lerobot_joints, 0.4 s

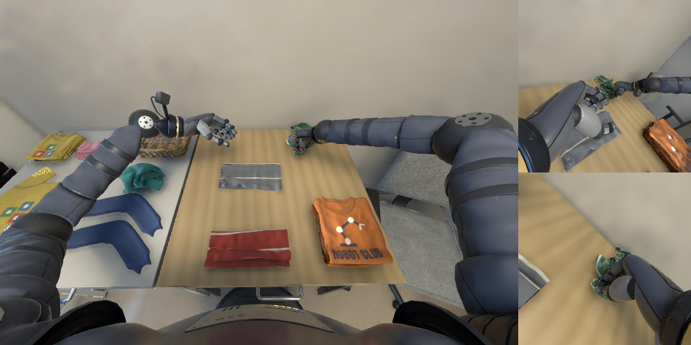R joints 90 29 -122 73 59 -29 61, 692 -176 845, 5 1 -100, 98 19 6, 0, tips 14 40 125, 21 50 126, 5 49 126, -13 47 121, -28 49 109. L joints 45 45 -40 98 99 -51 30, 556 94 1032, -26 -82 -51, -95 30 0, 36, tips 15 -22 125, 21 -73 125, 4 -73 125, -13 -73 122, -27 -75 109. Torso joints 702. Base. Head 0 52. Camera 125 0 1407, 61 0 -79, 0 -100 0
{"right_j1.pos": 89.7, "right_j2.pos": 29.4, "right_j3.pos": -122.3, "right_j4.pos": 72.9, "right_j5.pos": 59.2, "right_j6.pos": -29.3, "right_j7.pos": 60.8, "right_grip.pos": 0, "right_thumb_x.pos": 13.7, "right_thumb_y.pos": 39.6, "right_thumb_z.pos": 125.3, "right_index_x.pos": 20.6, "right_index_y.pos": 50.5, "right_index_z.pos": 125.6, "right_middle_x.pos": 4.6, "right_middle_y.pos": 49.1, "right_middle_z.pos": 126.2, "right_ring_x.pos": -12.8, "right_ring_y.pos": 47.4, "right_ring_z.pos": 121.2, "right_little_x.pos": -27.8, "right_little_y.pos": 49.1, "right_little_z.pos": 109.2, "left_j1.pos": 44.5, "left_j2.pos": 44.9, "left_j3.pos": -39.9, "left_j4.pos": 97.6, "left_j5.pos": 99.1, "left_j6.pos": -50.8, "left_j7.pos": 29.8, "left_grip.pos": 38, "left_thumb_x.pos": 15.1, "left_thumb_y.pos": -21.6, "left_thumb_z.pos": 124.5, "left_index_x.pos": 20.9, "left_index_y.pos": -72.6, "left_index_z.pos": 125.4, "left_middle_x.pos": 3.9, "left_middle_y.pos": -72.6, "left_middle_z.pos": 125.2, "left_ring_x.pos": -12.5, "left_ring_y.pos": -73.2, "left_ring_z.pos": 121.8, "left_little_x.pos": -27.4, "left_little_y.pos": -74.9, "left_little_z.pos": 109.4, "t1.pos": 702.3, "forward.pos": 0.0, "left.pos": 0.0, "turn_left.pos": 0.0, "pan.pos": 0.1, "tilt.pos": 52.1}

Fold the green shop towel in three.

{"right_j1.pos": 91.4, "right_j2.pos": 30.7, "right_j3.pos": -121.5, "right_j4.pos": 75.3, "right_j5.pos": 58.3, "right_j6.pos": -30.7, "right_j7.pos": 61.4, "right_grip.pos": 0, "right_thumb_x.pos": 17.4, "right_thumb_y.pos": 66.8, "right_thumb_z.pos": 113.9, "right_index_x.pos": 19.8, "right_index_y.pos": 38.0, "right_index_z.pos": 120.1, "right_middle_x.pos": 4.7, "right_middle_y.pos": 40.8, "right_middle_z.pos": 122.2, "right_ring_x.pos": -12.8, "right_ring_y.pos": 47.3, "right_ring_z.pos": 121.1, "right_little_x.pos": -27.8, "right_little_y.pos": 49.3, "right_little_z.pos": 109.2, "left_j1.pos": 44.5, "left_j2.pos": 44.8, "left_j3.pos": -39.9, "left_j4.pos": 97.6, "left_j5.pos": 99.0, "left_j6.pos": -50.8, "left_j7.pos": 29.8, "left_grip.pos": 38, "left_thumb_x.pos": 15.2, "left_thumb_y.pos": -21.3, "left_thumb_z.pos": 124.5, "left_index_x.pos": 20.8, "left_index_y.pos": -73.0, "left_index_z.pos": 125.4, "left_middle_x.pos": 3.9, "left_middle_y.pos": -72.2, "left_middle_z.pos": 125.2, "left_ring_x.pos": -12.5, "left_ring_y.pos": -73.5, "left_ring_z.pos": 121.7, "left_little_x.pos": -27.3, "left_little_y.pos": -75.3, "left_little_z.pos": 108.7, "t1.pos": 702.3, "forward.pos": 0.1, "left.pos": 0.0, "turn_left.pos": 0.0, "pan.pos": 0.0, "tilt.pos": 52.0}
